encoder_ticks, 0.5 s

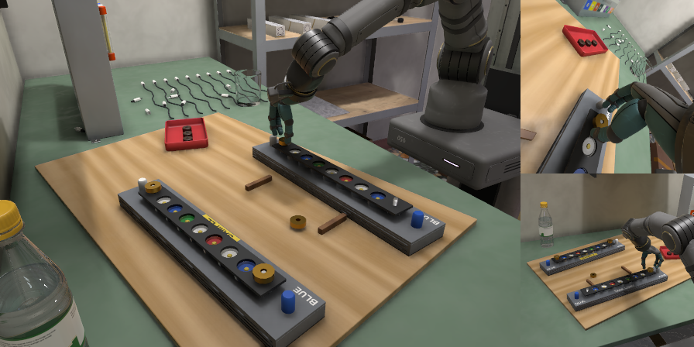R joints -28 38 -28 84 -21 68 107, 529 -42 80, 1 0 -100, -7 -100 0, 40, tips 12 13 104, 17 64 105, 3 66 105. Torso joints 461. Base. Camera 911 654 411, -38 -80 -47, -90 44 -3
1732,2480,1730,3001,1805,2825,3269,40,12,13,104,17,64,105,3,66,105,461,0,0,2048

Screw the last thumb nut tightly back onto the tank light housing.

1688,2416,1776,3047,1725,2698,3109,43,12,11,104,17,67,105,4,67,105,461,0,0,2048
